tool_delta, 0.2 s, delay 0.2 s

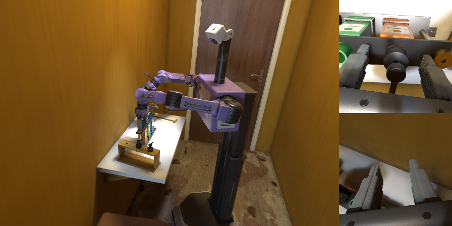R -182 600 1542, -73 61 -29, -36 1 93, 40. L -143 729 1348, 0 100 0, -33 -1 -94, 74. Base. Camera 879, 2 43 90, 100 -5 0

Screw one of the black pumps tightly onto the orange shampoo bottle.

R500500500 L500501501500501422500 B500500500
